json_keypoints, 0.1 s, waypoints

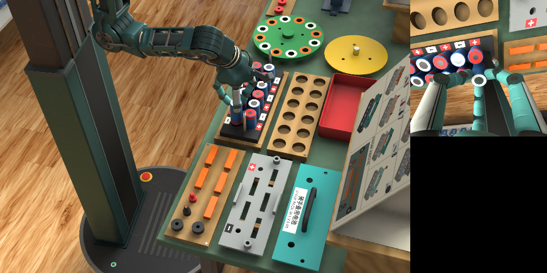R 336 -4 103, 0 -1 -100, -72 -70 1, 26, tips 0 -20 152, 19 11 152, -19 11 152. Base. Camera 563 -1014 1114, -21 64 -74, 97 22 -8
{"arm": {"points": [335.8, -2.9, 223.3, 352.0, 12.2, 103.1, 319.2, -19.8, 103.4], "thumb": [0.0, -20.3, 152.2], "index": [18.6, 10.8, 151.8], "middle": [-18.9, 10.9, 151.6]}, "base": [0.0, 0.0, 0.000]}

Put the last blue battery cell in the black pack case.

{"arm": {"points": [335.5, -4.3, 211.6, 346.2, 6.6, 91.6, 323.8, -15.2, 91.7], "thumb": [0.0, -4.3, 144.8], "index": [-1.1, -0.5, 141.7], "middle": [0.2, 0.4, 141.4]}}
